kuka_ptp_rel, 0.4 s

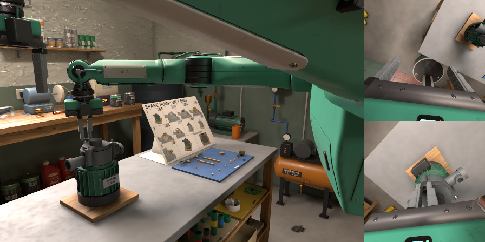R joints 90 13 -88 43 -92 90 -105, 801 -143 1038, 1 1 -100, -70 -72 -1, 12. L joints 114 33 -99 81 -71 97 -133, 657 194 1224, 0 0 -100, 0 -100 0, 110. Torso joints 687. Base. Camera 229 518 1265, 33 -92 -21, -94 -34 -1

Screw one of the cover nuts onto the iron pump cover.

R: PTP_REL {A1 -0.07, A2 -0.01, A3 0.26, A4 0.07, A5 -0.18, A6 0.03, A7 44.83}
R: GRIP(0.4)
